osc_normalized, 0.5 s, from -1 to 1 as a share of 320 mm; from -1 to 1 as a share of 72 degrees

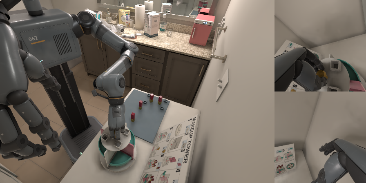R 701 -167 579, -2 23 -97, 86 -49 -14, 96, tips 17 -13 122, 29 106 123, 6 107 125, -18 107 121. L 606 6 209, 0 -1 -100, -82 57 0, 17, tips 18 -31 123, 25 -64 124, 6 -65 123, -13 -40 59. Camera 910 -172 769, -52 52 -68, 69 72 3

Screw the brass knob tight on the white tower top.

[0.000, -0.001, 0.000, 0.000, 0.000, 0.000, -1.00, 0.000, 0.000, 0.000, 0.000, 0.000, 0.000, 0.000, 0.000, 0.000, 0.000, 0.000, 0.000, -0.005, -0.003, 0.000, 0.001, -0.002, -0.267, 0.95, 0.000, 0.000, 0.000, 0.000, 0.000, 0.000, 0.000, 0.000, 0.000, -0.001, -0.009, -0.007]
